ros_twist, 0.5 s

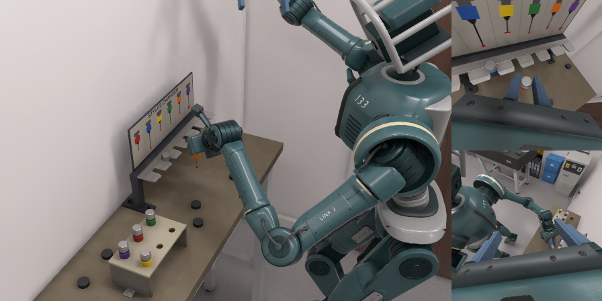R 377 -80 532, -21 77 -61, 89 41 21, 110. L 540 16 161, 49 -60 -63, -77 -64 1, 24. Base. Camera 285 1154 982, 12 -80 -59, -99 -15 1

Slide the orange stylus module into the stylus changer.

right_twist: {linear: {x: 0.000, y: 0.000, z: 0.000}, angular: {x: 0.00, y: 0.00, z: 0.00}}
right_gripper: {position: 0.110}
left_twist: {linear: {x: -0.019, y: -0.208, z: -0.031}, angular: {x: 0.00, y: 0.00, z: 0.00}}
left_gripper: {position: 0.000}
cmd_vel: {linear: {x: 0.000, y: 0.000}, angular: {z: 0.000}}
